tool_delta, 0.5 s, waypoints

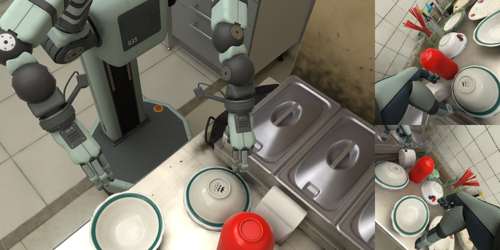R -187 627 347, 0 100 0, 69 0 -72, 81, tips 13 -10 103, 18 89 104, 3 90 105, -11 90 102. L 115 705 419, 1 100 0, -16 0 99, 66, tips 13 -2 105, 20 -81 107, 5 -80 105, -9 -34 55. Camera 884, 1 82 58, 100 -1 0

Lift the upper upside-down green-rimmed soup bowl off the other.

R500500500500500500500 L532467568500500525505t500505500i500498499m500498500r500501500
